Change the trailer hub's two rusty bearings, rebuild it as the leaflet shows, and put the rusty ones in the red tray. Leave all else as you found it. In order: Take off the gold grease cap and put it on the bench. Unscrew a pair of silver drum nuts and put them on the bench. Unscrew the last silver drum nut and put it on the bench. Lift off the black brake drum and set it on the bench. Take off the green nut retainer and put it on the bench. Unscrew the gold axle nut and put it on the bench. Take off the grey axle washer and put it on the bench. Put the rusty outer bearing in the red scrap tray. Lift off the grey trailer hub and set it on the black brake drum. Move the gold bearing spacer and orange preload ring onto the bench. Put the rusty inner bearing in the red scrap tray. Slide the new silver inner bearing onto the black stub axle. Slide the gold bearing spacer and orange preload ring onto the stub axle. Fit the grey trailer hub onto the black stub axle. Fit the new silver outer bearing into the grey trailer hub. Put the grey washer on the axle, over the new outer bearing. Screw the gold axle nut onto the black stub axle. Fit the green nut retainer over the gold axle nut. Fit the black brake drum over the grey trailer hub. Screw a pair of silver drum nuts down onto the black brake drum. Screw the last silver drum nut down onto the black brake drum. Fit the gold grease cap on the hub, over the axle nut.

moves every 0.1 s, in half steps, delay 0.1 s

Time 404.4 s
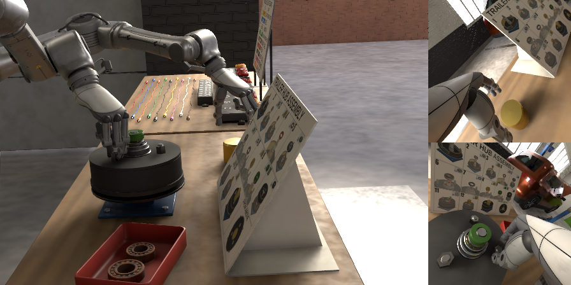C517 R445586516500600501563501422004t516536634i517566634m507547574r489544565e405501454 L511595594499600500413499550088t510501634i526397635m507397636r489457571e407535638

R497498500497564500500t500503500i500498500m500500501r500500501
R499498499497526500500t500499500i500501500m500500502
R499498499e498496517
R499498499500488500500t500499500i500500499e493490507
R499498499500446500500i500501500
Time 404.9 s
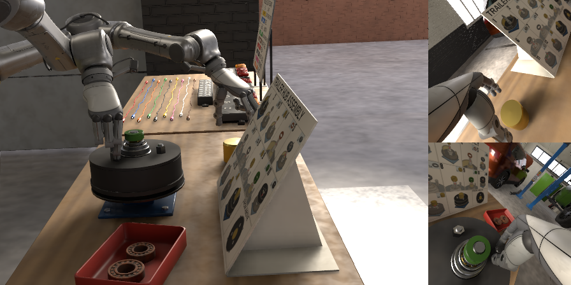C517 R445586516500600500528500404007t516534634i517567635m507547575r489544566e406500467 L511595594499600500413499550088t510501634i526397635m507397636r489457571e407535638

R497498497500406500500t499497500i500503500
R497498497500386500500i500504500e490508403
R497498497503380500500t499497499
R497498497503380500500i500501500e484530377
R497500497503380500500t501504500m500500505r500499506
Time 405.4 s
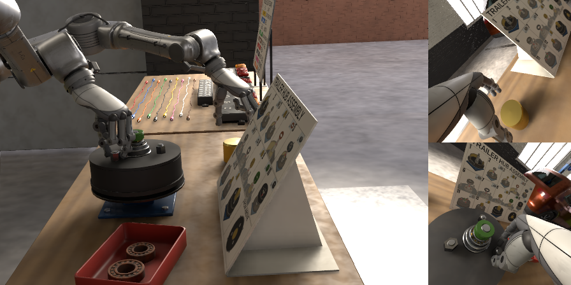C517 R445586517499600500591501458013t515531634i517572635m507547575r489544566e403500450 L511595594499600500413499550088t510501634i526397635m507397636r489457571e407535638

R496500499503380500500i500496501e474546379
R497498497503394500500i500493501
R498496496503436497500t500501500i499501500
R500496497504474498500t500506498i500498498r500500499
Rt501513496i501492496m500500497r500500497
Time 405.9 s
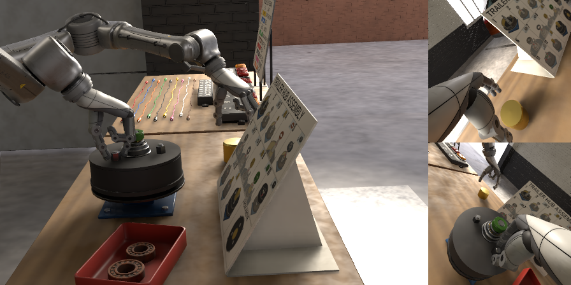C517 R445586516500600499593500537009t516533635i517569636m507547580r489543572e397508425 L511595594499600500413499550088t510501634i526397635m507397636r489457571e407535638

R499498499501512501500t501514495i502489496
R497498500500556500500t501513496i501492498m500500496r500500497e518484545
R499498501500596500500t501514495i502490497m500500497r500500497
R499498501500616500500t501515495i502488496m500500497r500500497e531460615
R499498501499618499500t501516495m500500497r500500497
